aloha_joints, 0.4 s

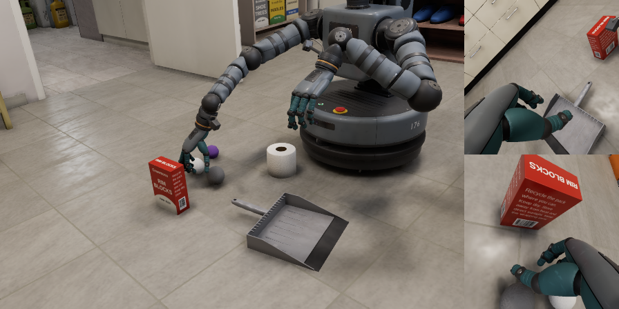R joints 72 17 -93 41 62 -58 54, 593 -173 83, -24 3 -97, 91 -34 -23, 33, tips 58 38 118, 21 77 125, 4 95 125, -13 79 121, -28 67 109. L joints 56 48 -38 125 51 -103 52, 440 177 314, 0 0 -100, -100 0 0, 43, tips 58 -38 118, 22 -96 127, 4 -95 125, -13 -78 122, -28 -67 109. Torso joints 24. Camera 1170 962 762, -47 -76 -45, -83 56 -8
[0.984, 0.845, -0.659, 2.184, 0.894, -1.793, 0.901, 0.44, 0.058, -0.038, 0.118, 0.022, -0.096, 0.127, 0.004, -0.095, 0.125, -0.013, -0.078, 0.122, -0.028, -0.067, 0.109, 1.253, 0.295, -1.615, 0.720, 1.084, -1.020, 0.943, 0.34, 0.058, 0.038, 0.118, 0.021, 0.077, 0.125, 0.004, 0.095, 0.125, -0.013, 0.079, 0.121, -0.028, 0.067, 0.109, 0.024]

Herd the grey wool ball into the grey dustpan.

[0.981, 0.846, -0.660, 2.185, 0.893, -1.791, 0.901, 0.44, 0.058, -0.038, 0.118, 0.022, -0.099, 0.126, 0.004, -0.095, 0.125, -0.013, -0.078, 0.122, -0.028, -0.067, 0.109, 1.165, 0.308, -1.662, 0.802, 0.992, -0.952, 1.087, 0.35, 0.058, 0.038, 0.118, 0.021, 0.077, 0.125, 0.004, 0.095, 0.125, -0.013, 0.079, 0.121, -0.028, 0.067, 0.109, 0.025]
